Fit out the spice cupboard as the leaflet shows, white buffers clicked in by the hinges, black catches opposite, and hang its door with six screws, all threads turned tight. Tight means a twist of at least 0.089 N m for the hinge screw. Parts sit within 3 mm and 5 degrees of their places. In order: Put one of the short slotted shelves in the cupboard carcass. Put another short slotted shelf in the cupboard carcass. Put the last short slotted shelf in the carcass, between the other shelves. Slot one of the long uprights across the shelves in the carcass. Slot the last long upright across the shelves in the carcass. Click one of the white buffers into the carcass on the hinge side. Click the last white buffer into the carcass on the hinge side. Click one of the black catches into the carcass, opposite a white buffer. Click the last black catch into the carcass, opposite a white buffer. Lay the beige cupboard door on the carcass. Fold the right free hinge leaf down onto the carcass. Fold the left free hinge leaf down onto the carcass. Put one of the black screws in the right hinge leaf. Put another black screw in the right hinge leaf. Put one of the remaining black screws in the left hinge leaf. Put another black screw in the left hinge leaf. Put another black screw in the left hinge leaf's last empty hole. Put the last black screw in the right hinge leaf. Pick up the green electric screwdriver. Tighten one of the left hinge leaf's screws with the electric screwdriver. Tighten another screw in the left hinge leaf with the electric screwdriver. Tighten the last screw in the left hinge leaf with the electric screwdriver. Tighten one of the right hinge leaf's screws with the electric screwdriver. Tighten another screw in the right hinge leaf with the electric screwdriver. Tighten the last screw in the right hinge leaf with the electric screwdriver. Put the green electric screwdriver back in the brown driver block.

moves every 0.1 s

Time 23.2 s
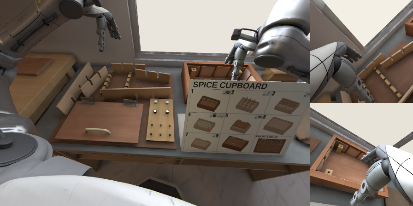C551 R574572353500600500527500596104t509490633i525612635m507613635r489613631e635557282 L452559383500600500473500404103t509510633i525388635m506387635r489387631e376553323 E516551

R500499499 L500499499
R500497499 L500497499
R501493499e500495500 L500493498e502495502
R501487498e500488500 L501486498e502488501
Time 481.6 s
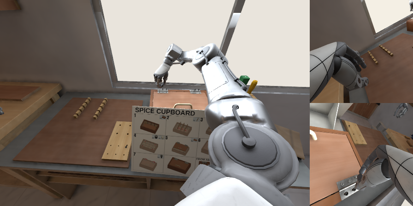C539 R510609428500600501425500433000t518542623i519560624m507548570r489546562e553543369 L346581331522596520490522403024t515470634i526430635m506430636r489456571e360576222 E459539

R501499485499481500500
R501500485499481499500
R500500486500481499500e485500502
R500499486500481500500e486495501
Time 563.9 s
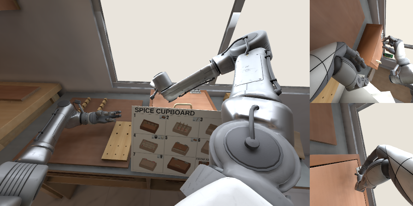C539 R507613419538583541439489578000t518540622i519559623m507547572r489545565e580531358 L447613367593467481463430439024t515470634i526430635m506430636r489456571e411589276 E459539

R497500505509489487500
R497499506509489487500
R498500506509490487500
R498501505509489487500
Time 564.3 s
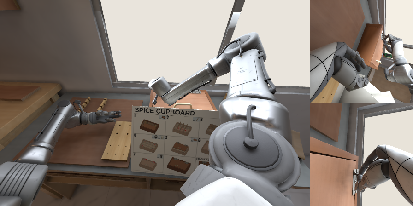C539 R506613422545568557426493567000t518540622i519559623m507547572r489545565e577533360 L447613367593467481463430439024t515470634i526430635m506430636r489456571e411589276 E459539

R498500505509489487500
R498499504508490488500
R498500503507492490500
R499500502504495494500
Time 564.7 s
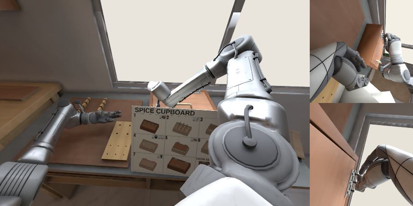C539 R506613425546553571417499555000t518540622i519559623m507547572r489545565e575535361 L447613367593467481463430439024t515470634i526430635m506430636r489456571e411589276 E459539

R500499500502498498500
hold
hold
R501498510
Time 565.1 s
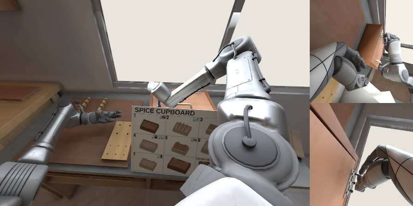C539 R506613425546551573416500554000t518540622i519559623m507547572r489545565e575535361 L447613367593467481463430439024t515470634i526430635m506430636r489456571e411589276 E459539

R502498520e493500503
R502500523e493499503
R501501519
R501502512
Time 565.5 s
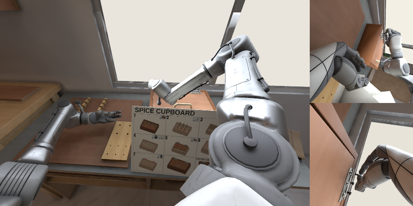C539 R506613434546551572416500554000t518540622i519559623m507547572r489545565e573535362 L447613367593467481463430439024t515470634i526430635m506430636r489456571e411589276 E459539

R500502505
R500502500
R500501499
hold
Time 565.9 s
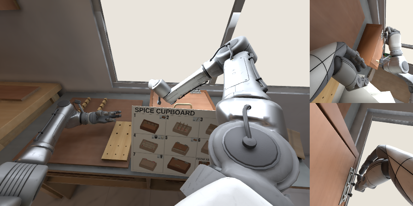C539 R506615436546551572416500554000t518540622i519559623m507547572r489545565e573536362 L447613367593467481463430439024t515470634i526430635m506430636r489456571e411589276 E459539

hold
R500499498
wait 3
R500499499
hold
R500500499
hold
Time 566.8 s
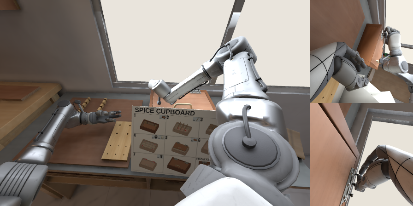C539 R506615436546551572416500554000t518540622i519559623m507547572r489545565e572536362 L447613367593467481463430439024t515470634i526430635m506430636r489456571e411589276 E459539

hold
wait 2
R501499499
R501500499
hold
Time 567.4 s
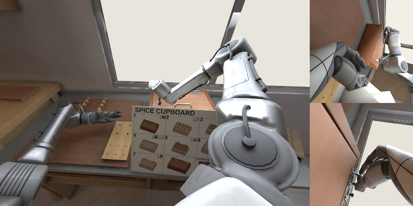C539 R507616436546551572416500554000t518540622i519559623m507547572r489545565e572536362 L447613367593467481463430439024t515470634i526430635m506430636r489456571e411589276 E459539

R500500499
R500500499
R500500498
hold
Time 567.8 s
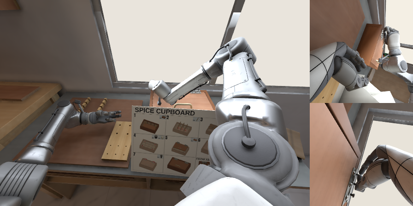C539 R507616436546551572416500554000t518540622i519559623m507547572r489545565e572536362 L447613367593467481463430439024t515470634i526430635m506430636r489456571e411589276 E459539

hold
hold
R500499499
hold
